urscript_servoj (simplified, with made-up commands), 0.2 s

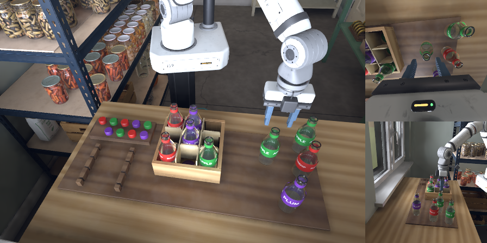R joints -26 40 84 0 56 38, 613 269 197, 0 0 -100, 21 98 0, 50. Torso joints 536. Camera 1067 11 702, -69 -1 -73, 4 100 -5
servoj([-0.4540, 0.7025, 1.4642, -0.0044, 0.9761, 0.6709])
rq_move(140)
set_torso([0.536])

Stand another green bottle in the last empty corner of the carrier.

servoj([-0.4543, 0.7070, 1.4658, -0.0017, 0.9687, 0.6694])
